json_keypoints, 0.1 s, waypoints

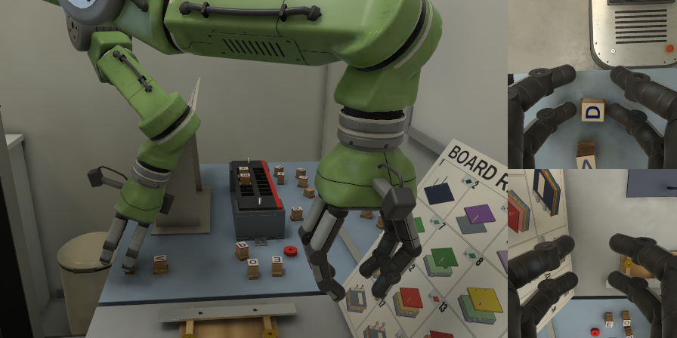R 557 -515 168, 0 -1 -100, -100 0 0, 28, tips 18 -22 146, 18 22 146, -18 22 146, -18 -22 146. L 254 -231 34, -38 2 -92, 6 100 0, 27, tips 18 22 147, 18 -22 146, -18 -22 147, -18 22 147. Base. Camera 405 -883 434, 11 93 -36, 99 -11 2
{"right": {"points": [556.8, -514.1, 288.0, 580.8, -514.8, 168.0, 532.9, -515.0, 168.0], "thumb": [18.4, -21.8, 146.5], "index": [18.4, 22.1, 146.4], "middle": [-18.4, 21.7, 146.4], "ring": [-18.4, -21.6, 146.3]}, "left": {"points": [299.5, -234.0, 144.9, 255.4, -207.5, 33.9, 252.4, -254.9, 33.9], "thumb": [18.4, 21.9, 146.6], "index": [18.4, -21.6, 146.2], "middle": [-18.4, -21.9, 146.7], "ring": [-18.4, 21.9, 146.6]}, "base": [0.0, 0.0, 0.000]}

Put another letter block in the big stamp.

{"right": {"points": [556.9, -515.8, 288.4, 581.2, -515.7, 168.4, 533.2, -515.9, 168.3], "thumb": [18.4, -21.4, 146.4], "index": [18.4, 22.4, 146.4], "middle": [-18.4, 22.0, 146.5], "ring": [-18.4, -21.9, 146.4]}, "left": {"points": [298.6, -233.5, 145.6, 256.0, -209.9, 34.0, 253.1, -251.2, 34.1], "thumb": [18.4, 16.9, 146.6], "index": [18.4, -17.6, 146.2], "middle": [-18.4, -16.9, 146.7], "ring": [-18.4, 16.9, 146.6]}, "base": [0.5, 0.3, 0.000]}
